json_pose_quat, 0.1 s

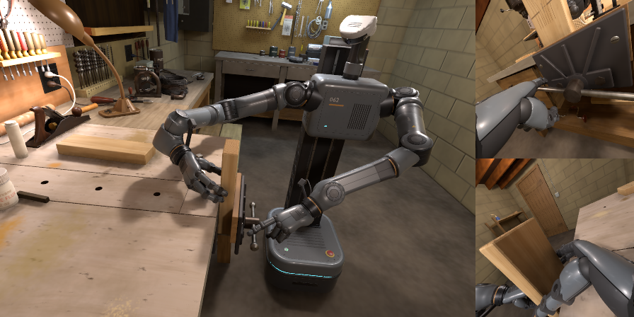R 564 -458 919, -1 90 -44, 100 0 -1, 91, tips 17 -9 123, 28 99 124, 6 99 125, -13 40 66. L 568 -298 746, -1 -36 -93, -63 73 -28, 16, tips 22 -59 112, 33 -143 97, 6 -40 65, -13 -38 60. Camera 1155 -418 1322, -88 -1 -47, -5 100 8
{"right": {"position": [0.564, -0.458, 0.919], "rotation": [0.379, -0.600, -0.599, -0.372], "gripper": 0.091, "thumb": [0.017, -0.009, 0.123], "index": [0.028, 0.099, 0.124], "middle": [0.006, 0.099, 0.125], "ring": [-0.013, 0.040, 0.066]}, "left": {"position": [0.568, -0.298, 0.746], "rotation": [0.065, 0.326, -0.927, 0.173], "gripper": 0.016, "thumb": [0.022, -0.059, 0.112], "index": [0.033, -0.143, 0.097], "middle": [0.006, -0.040, 0.065], "ring": [-0.013, -0.038, 0.060]}}

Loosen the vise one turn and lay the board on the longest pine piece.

{"right": {"rotation": [0.378, -0.600, -0.599, -0.373], "gripper": 0.088, "thumb": [0.017, -0.007, 0.123], "index": [0.028, 0.099, 0.125], "middle": [0.006, 0.097, 0.125], "ring": [-0.013, 0.040, 0.067]}, "left": {"gripper": 0.015, "thumb": [0.022, -0.059, 0.113], "index": [0.034, -0.142, 0.097], "ring": [-0.013, -0.037, 0.060]}}
